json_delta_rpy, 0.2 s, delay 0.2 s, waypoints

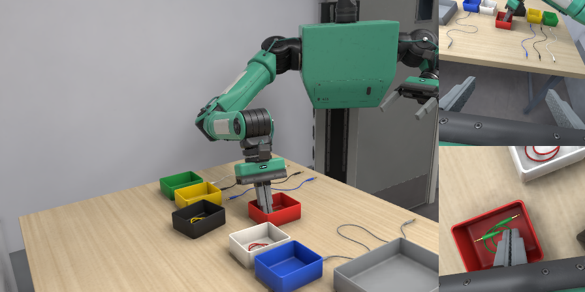R 768 -291 19, 30 13 -94, 39 -92 0, 1. L 445 93 171, 46 -71 -54, -84 -55 0, 110. Camera 1638 -281 467, -94 -12 -31, -11 99 -6

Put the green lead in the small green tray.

{"right": {"position": {"x": 0.0, "y": 0.0, "z": 6.4}, "grip": 0.00}, "left": {"position": {"x": -0.1, "y": -0.8, "z": -0.2}}}
